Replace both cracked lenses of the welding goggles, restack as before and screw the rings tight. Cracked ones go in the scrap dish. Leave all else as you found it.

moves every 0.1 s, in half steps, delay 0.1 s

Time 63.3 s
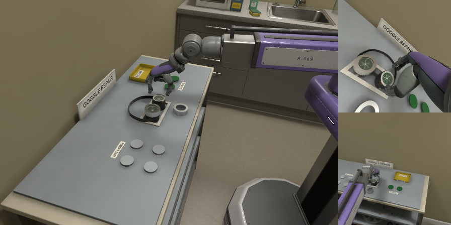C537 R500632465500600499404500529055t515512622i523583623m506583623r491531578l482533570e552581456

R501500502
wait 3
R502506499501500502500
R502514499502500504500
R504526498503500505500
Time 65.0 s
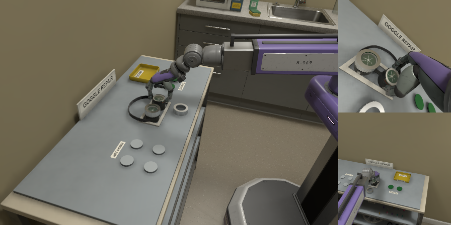C537 R500640465497600501404497529055t515513622i523582623m506583623r491531578l482533570e554587455

Ri500492500m500495500
Rt500496500i500497500m501500500
Rt500499499m500498499l501500500
Rt501503499i500497500m500496499r500499496l501499497
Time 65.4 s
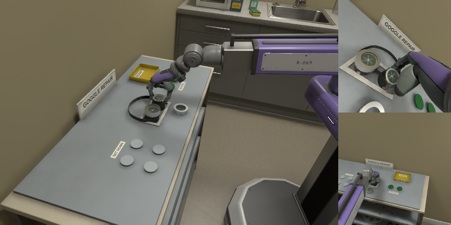C537 R500640465497600501404497529045t515517623i524576623m506577623r491531578l482533570e554587455

Rt500505499l501499496
Rt500506499i500495499m500496499r500499496l501499496
Rt500506499i500495499m500495499r500499496l501499496
Rr500499496l501500496
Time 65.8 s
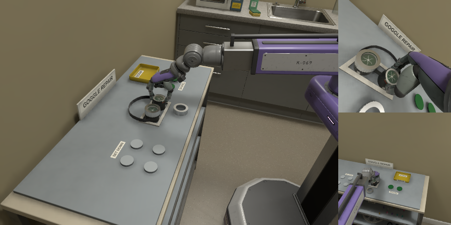C537 R500640465497600501404497529044t515516622i524575623m506575623r491530575l482532566e554587455

Rm500496500r500499496l501500497
Ri499496500r500499496l501500498
hold
hold
